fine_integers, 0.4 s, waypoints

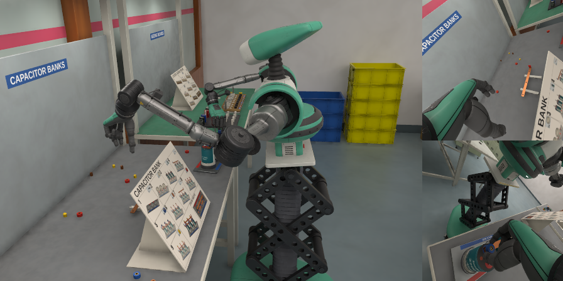R 310 -337 140, 1 1 -100, -55 83 0, 12, tips 17 28 124, 15 65 126, 6 45 70, -10 42 62, -21 41 56. L 519 418 345, 0 0 -100, -76 65 -1, 73, tips 15 -3 125, 24 -91 126, 6 -91 126, -10 -40 66, -21 -39 59. Base. Camera 58 1493 784, 15 -92 -36, -99 -15 -3
30979,-33713,14041,-9051,29958,27,1164,1729,2833,12436,1545,6501,12578,640,4491,6967,-985,4156,6235,-2120,4059,5626,51883,41824,34490,-13193,28500,-93,7295,1493,-287,12466,2412,-9075,12558,590,-9090,12550,-983,-4049,6588,-2108,-3948,5894,0,0,0

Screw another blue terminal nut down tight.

30960,-33733,14053,-8863,30016,45,586,-18,3313,12440,3102,6008,12585,636,4483,6967,-992,4148,6156,-2084,4064,5632,51941,41850,34453,-13197,28525,-218,7282,1498,-312,12468,2409,-9078,12556,586,-9105,12552,-989,-4047,6590,-2160,-3949,5829,-8,-8,-4
